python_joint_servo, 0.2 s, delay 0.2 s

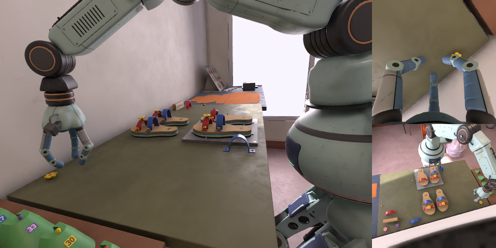R joints -22 54 59 -6 53 19, 613 246 44, 10 1 -99, 99 11 10, 41, tips 0 -28 146, 25 14 147, -25 14 147. Torso joints 261. Base. Camera 161 571 254, 33 -90 -29, -94 -32 -8
arm.servo_j([-0.380, 0.951, 1.033, -0.110, 0.924, 0.325])
arm.gripper.move(0.041)
arm.move_thumb(0.000, -0.028, 0.146)
arm.move_index(0.025, 0.014, 0.147)
arm.move_middle(-0.025, 0.014, 0.147)
torso.move(0.261)
base.move(0.000, 0.000, 0.000)

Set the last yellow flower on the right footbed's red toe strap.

arm.servo_j([-0.417, 1.116, 0.714, -0.112, 1.057, 0.383])
arm.move_thumb(0.000, -0.029, 0.146)
arm.move_index(0.025, 0.015, 0.147)
arm.move_middle(-0.024, 0.014, 0.147)
